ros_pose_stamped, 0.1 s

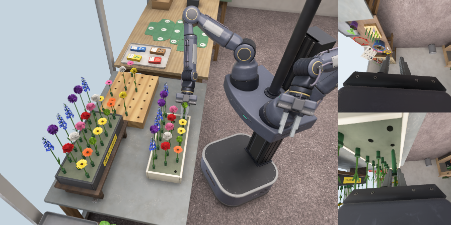R 459 -79 889, 42 68 -60, -85 53 0, 13. L 301 370 1234, 51 51 -69, -71 71 0, 26. Base. Camera 866 693 1914, -25 -61 -75, -93 38 1
right_pose: {position: {x: 0.4595, y: -0.0791, z: 0.8893}, orientation: {x: -0.434, y: 0.783, z: 0.216, w: 0.389}}
right_gripper: {position: 0.0131}
left_pose: {position: {x: 0.3014, y: 0.3700, z: 1.2340}, orientation: {x: -0.351, y: 0.850, z: 0.151, w: 0.362}}
left_gripper: {position: 0.0260}
base: {forward: 0.0000, left: 0.0000, turn_left: 0.000}

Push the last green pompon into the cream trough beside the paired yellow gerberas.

right_pose: {position: {x: 0.4590, y: -0.0798, z: 0.8866}, orientation: {x: -0.434, y: 0.783, z: 0.216, w: 0.389}}
right_gripper: {position: 0.0126}
